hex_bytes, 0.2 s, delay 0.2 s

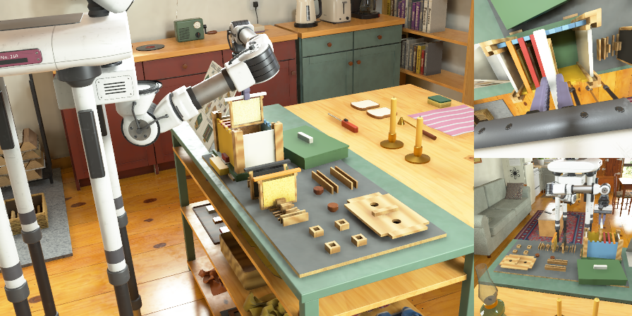R -8 536 1811, 1 100 0, 33 0 -94, 13. Base. Camera 807, -3 39 92, 100 7 0

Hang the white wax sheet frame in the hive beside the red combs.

8008069B3800800800F1D800800800
